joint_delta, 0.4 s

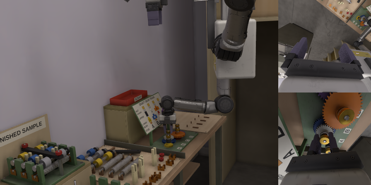R joints -5 -11 -10 104 -12 -101 98, 358 -108 78, 0 0 -100, -100 0 0, 25. L joints 12 125 12 104 130 -103 19, 327 461 729, 0 0 -100, 0 -100 0, 94. Torso joints 499. Base. Camera 173 1678 756, 18 -95 -23, -98 -17 -7

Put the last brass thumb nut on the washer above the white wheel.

R500499500500499500500511
